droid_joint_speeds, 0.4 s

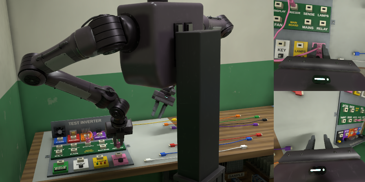R joints 35 91 -78 114 -31 6 -45, 338 -325 956, 19 42 -89, 45 77 46, 30. L joints 70 24 -127 119 -26 -57 121, 296 -1 923, 39 -27 -88, -58 -82 0, 17. Torso joints 905. Base. Camera -612 840 1442, 66 -71 -23, -74 -67 -5

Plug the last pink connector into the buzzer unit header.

[0.03, -0.04, 0.03, -0.08, -0.17, -0.09, -0.44, 0.73, -0.01, -0.03, -0.07, -0.07, 0.12, 0.02, -0.06, 1.00, -0.002, 0.000, 0.000, 0.000]
